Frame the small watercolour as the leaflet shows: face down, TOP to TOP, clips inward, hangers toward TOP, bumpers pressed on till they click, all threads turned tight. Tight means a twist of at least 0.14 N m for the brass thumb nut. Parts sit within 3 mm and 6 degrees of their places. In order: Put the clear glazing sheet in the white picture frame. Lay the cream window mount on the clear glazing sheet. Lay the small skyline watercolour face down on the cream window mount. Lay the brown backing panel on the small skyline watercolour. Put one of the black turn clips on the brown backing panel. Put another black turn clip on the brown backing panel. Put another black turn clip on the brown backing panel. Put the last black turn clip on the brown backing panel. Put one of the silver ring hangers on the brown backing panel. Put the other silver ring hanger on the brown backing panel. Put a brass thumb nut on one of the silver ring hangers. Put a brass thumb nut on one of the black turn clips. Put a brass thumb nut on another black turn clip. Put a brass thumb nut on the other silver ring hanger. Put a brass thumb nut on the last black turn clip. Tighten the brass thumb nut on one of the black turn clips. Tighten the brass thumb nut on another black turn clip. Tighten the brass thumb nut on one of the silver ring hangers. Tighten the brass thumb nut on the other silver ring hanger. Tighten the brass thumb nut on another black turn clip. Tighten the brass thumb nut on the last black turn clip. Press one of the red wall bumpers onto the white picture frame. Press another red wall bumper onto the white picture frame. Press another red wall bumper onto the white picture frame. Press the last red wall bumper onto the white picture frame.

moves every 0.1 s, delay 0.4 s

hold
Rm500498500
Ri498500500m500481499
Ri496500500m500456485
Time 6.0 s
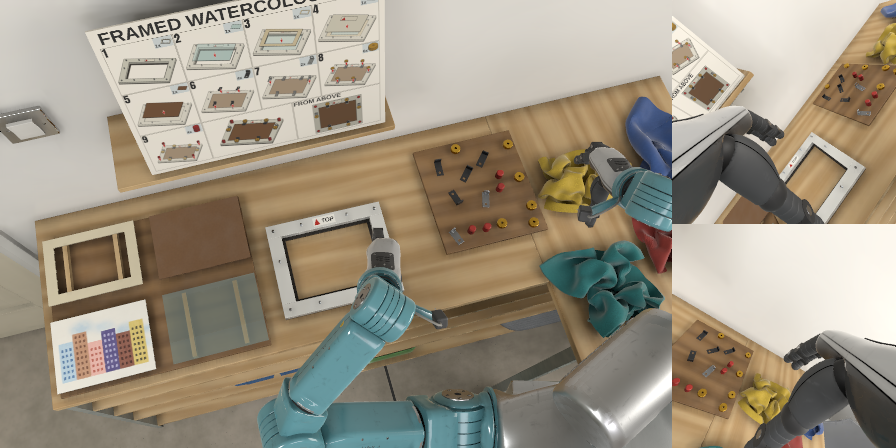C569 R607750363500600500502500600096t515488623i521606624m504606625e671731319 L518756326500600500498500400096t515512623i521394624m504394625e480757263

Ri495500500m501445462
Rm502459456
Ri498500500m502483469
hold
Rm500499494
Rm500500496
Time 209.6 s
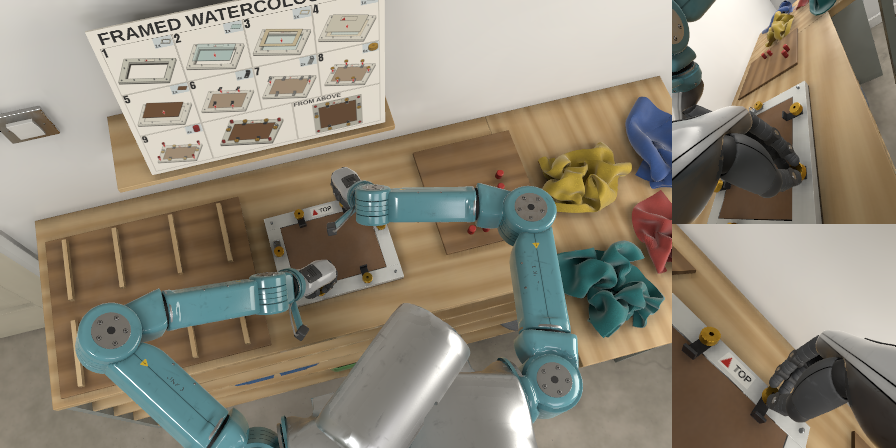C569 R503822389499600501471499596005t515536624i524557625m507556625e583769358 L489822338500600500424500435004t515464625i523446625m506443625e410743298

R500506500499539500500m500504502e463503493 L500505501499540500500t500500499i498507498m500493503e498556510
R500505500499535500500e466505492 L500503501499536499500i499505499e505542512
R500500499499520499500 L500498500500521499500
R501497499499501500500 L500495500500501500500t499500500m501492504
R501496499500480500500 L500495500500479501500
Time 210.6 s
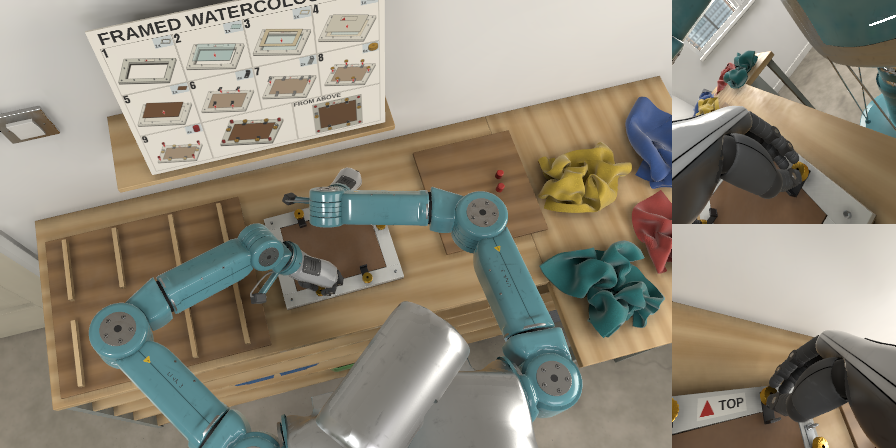C569 R503821389500600500541500591007t515536624i524557625m507560627e565769355 L489821339500600499400500500008t515463624i524443626m507437628e409760301

R501501500500462500500m500499500 L500500500500461500500
R501501501499459501500 L501500500501458500500
R501500501499457501500e525498498 L501500501501456500500
R501500501500457501500 L501500501500456500500
R500500501500457500500 L501500501500456500500
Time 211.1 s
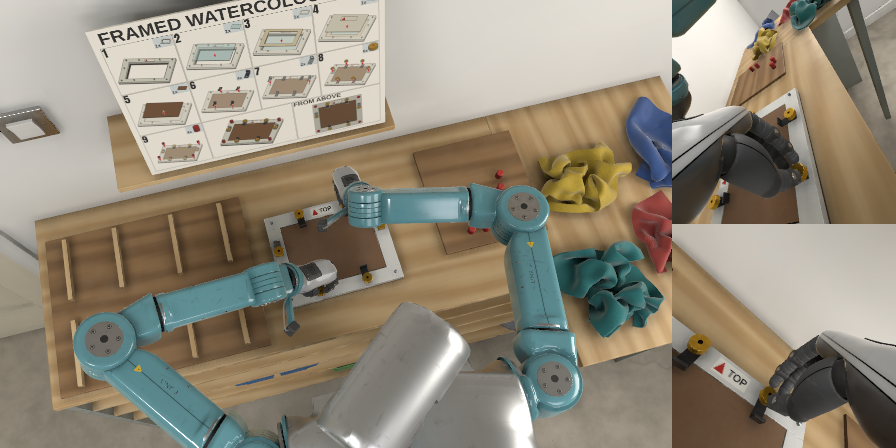C569 R503820389501600500472500596006t515536624i524557625m507558625e583769358 L489820338499600498422499437005t515463624i524443625m507443626e406753296

R500501501499457500500 L501500501500456500500
R500500502500457501500 L501501501500456501500e539505533
R500500501500456501500 L501501500499456501500e544497531
R500500501500455500500 L501501500499455501500e545488527
R499502501500453500500e456512499 L500502500499453502500
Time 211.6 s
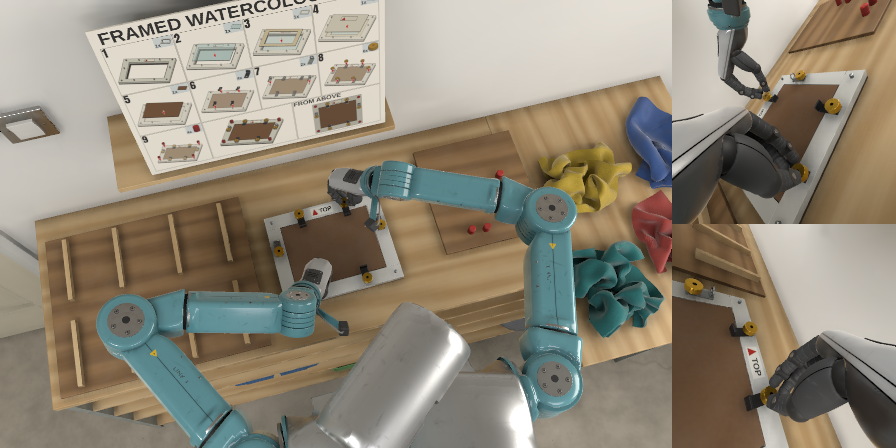C569 R503820389501600500413501549006t515536624i524557625m507557625e593769357 L490820338501600499489499401005t515463624i524443625m507443626e414758307

R499503500500456500500 L500504500500456502500
R500508498500472500500 L500507499500473501500
R500509500501494500500 L500509500500495500500e505504502
R501507500501521499500 L500506499499521500500e489493495
R502505501500541498500m500502501 L500505499499540500500e474488488
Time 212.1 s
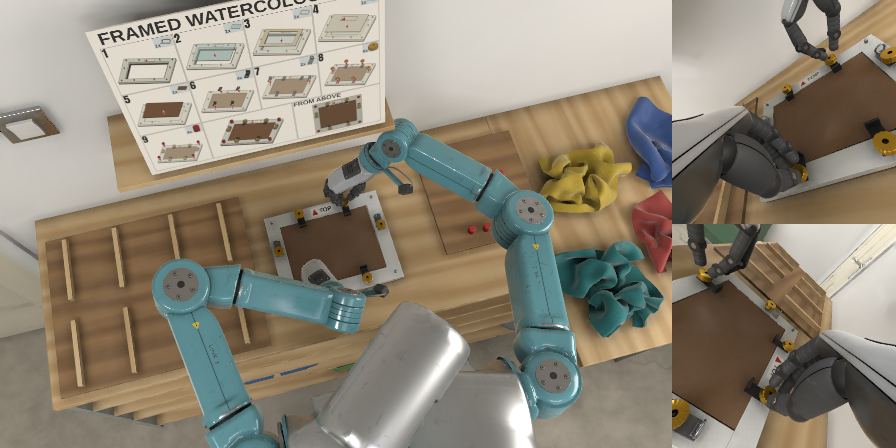C569 R503820390500600500404500472006t515536624i524557625m507557625e581774357 L490820339501600500565499424005t515463624i524443625m507443626e435757321

R502505501500548499500t501500500 L500505499499548500500e466488482
R502505500500546500500 L500504499499547500500m500496502e461490477
R501505500500545500500 L499504499499545500500m500495503e460493473
R501505500499544500500m500502502 L499504500500544499500t499501501e461495470
R501505500499543500500 L499504500500544499500m500494504e465496469
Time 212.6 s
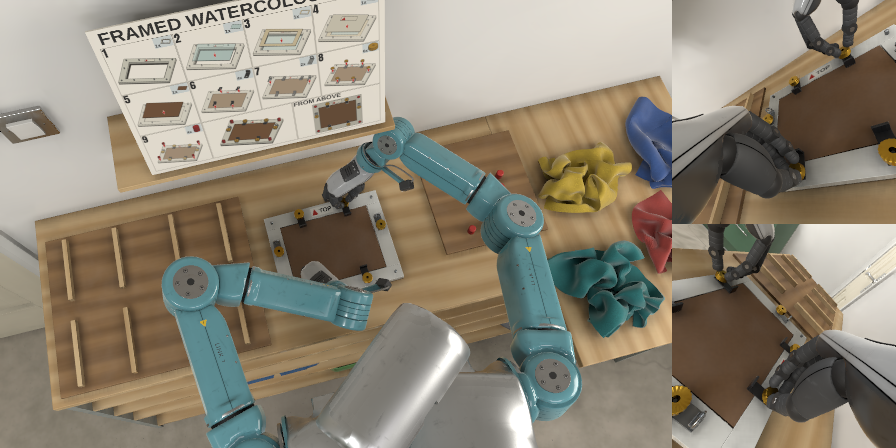C569 R503822389500600500403500476005t515537624i524557625m506556624e582777357 L490822339500600500561500421004t515463624i524443625m506446624e435757321

R501505500499543500500 L499504500500544500500i500501500e470496470
R501505499500544500500 L499505500499544500500m501493504e476493473
R501505499500545500500m500503502 L498505500499545500500m501492504e483489478
R501505500500543500500 L498505500500543499500t499502500m501491504e493483486
R500505500500536500500m500503502 L499505500500537499500m501490504
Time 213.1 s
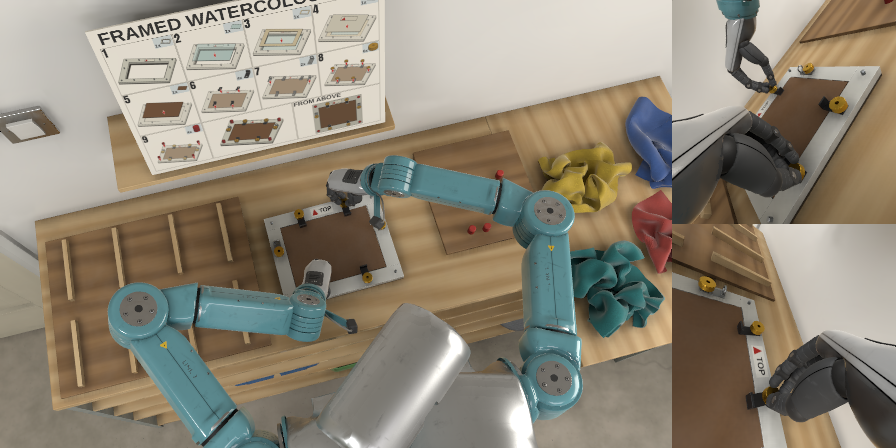C569 R503822389500600500416500554005t515537624i524557625m506556624e593772357 L490822338500600500485500401003t516463624i524443626m506446624e416752307

R501505500500530500500m500503503 L499505501500531499500
R501505500499528500500 L499505502500527500500i500499500m501490505e502501503
R501505500499528499500 L499505502500527500500m501489505e495523503
R500506500499532499500 L499505502500532500500t499502500e490544503
R500506500500538500500m500504502 L500504502500539499500m501488506e496554508
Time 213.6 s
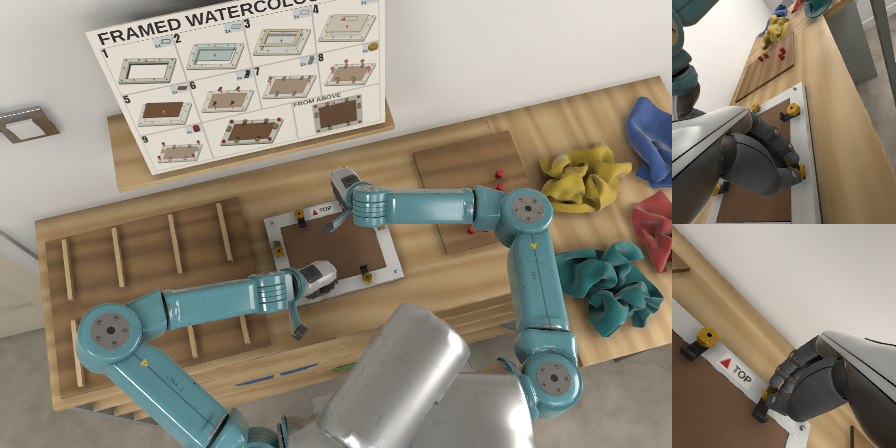C569 R502822389500600500474499597005t515537624i524557625m506557625e583771357 L489822338500600499422499438003t516462624i524443626m506446624e410744298

R500506500500540500500 L500504502500540499500i499500500e505545513
R500502500500527500500e474498493 L500500502500528499500m501487506e507522512
R501497500500509500500 L501496502500510499500t501499500
R501496500501487500500e513487505 L501496501500487500500m501488504
R501496500501470501500e530487509 L500497500500469500500i501500500m500499500
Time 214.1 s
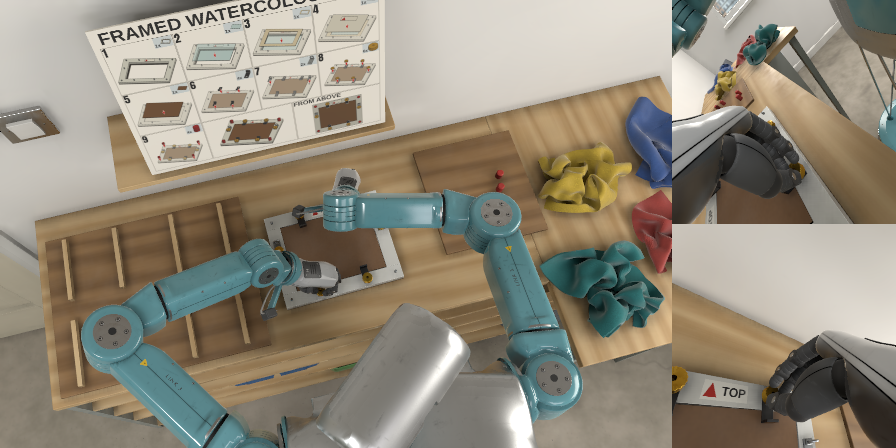C569 R502822389500600500530500595005t515537624i524557625m506556625e568773356 L489822338499600500401499489005t515464624i524442626m506445624e408756300

R501497499500461500500m500499499 L500497499500461500500m499508497
R501499500500461500500m500497498 L500498499500461500500m499509496
R501500501500463501500 L501500499500463500500
R500500500500464501500 L501500499500464500500m500503499e497497496
R500500500500462500500 L501500500499462500500
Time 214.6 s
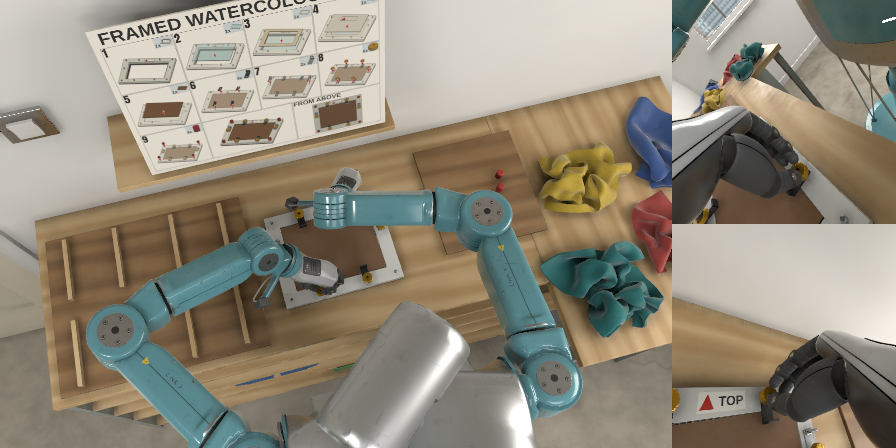C569 R503821389500600500533500595007t515536624i524557625m506560627e567769356 L489821339500600499400500491011t515464624i523443626m507433629e408759300

R500501500500459500500 L500500501500459500500m500501500
R501501501499458501500 L501500501501457500500
R501500501499458501500 L501499501501456500500
R501500501500458501500e512490499 L501500501500457500500e525504530
R501500501500458500500 L501500500500458500500
